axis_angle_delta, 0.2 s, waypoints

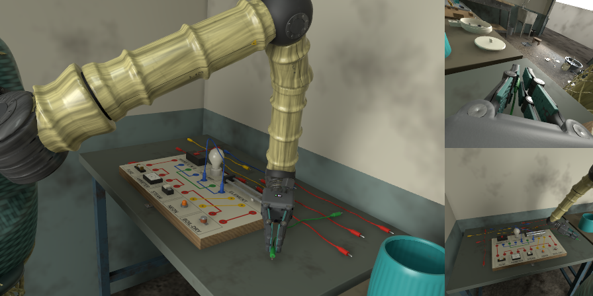R 449 -557 70, -88 -34 -34, -36 93 -1, 10. Base. Camera -309 -840 566, 82 47 -33, 51 -86 5

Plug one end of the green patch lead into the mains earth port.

position: 1.9 4.9 2.0; rotation: 0.45 -0.84 0.30 3.4; gripper: 0.0
base: 0.0 0.0 0.0
